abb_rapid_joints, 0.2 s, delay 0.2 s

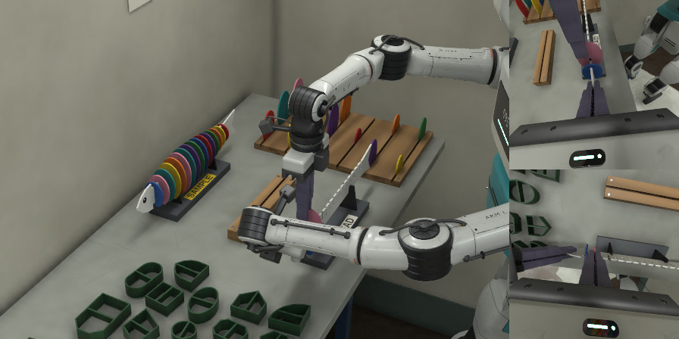R joints 96 1 -91 58 -84 92 -98, 533 18 994, 0 0 -100, -41 -91 1, 3. L joints 81 23 -88 46 130 -86 -96, 546 82 942, -29 -64 -71, -91 41 0, 3. Torso joints 382. Base. Camera 563 1424 2007, 4 -84 -54, -100 -5 0
T_ROB_R: MoveAbsJ [96.1,0.5,-91.3,58.4,-84.1,92.4,-97.8], vmax, fine, tool0;
T_ROB_R: g_MoveTo 2.8;
T_ROB_L: MoveAbsJ [81.1,23.2,-88.0,46.0,130.1,-86.3,-95.7], vmax, fine, tool0;
T_ROB_L: g_MoveTo 2.9;
Set_torso [382.3];
Set_base [0.0,0.0,0.0];

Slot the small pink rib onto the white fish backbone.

T_ROB_R: MoveAbsJ [95.2,0.7,-91.9,58.9,-84.8,91.5,-97.5], vmax, fine, tool0;
T_ROB_R: g_MoveTo 0.0;
T_ROB_L: MoveAbsJ [81.2,23.1,-88.0,45.9,130.1,-86.6,-95.9], vmax, fine, tool0;
T_ROB_L: g_MoveTo 0.1;
Set_base [-0.1,0.0,0.0];
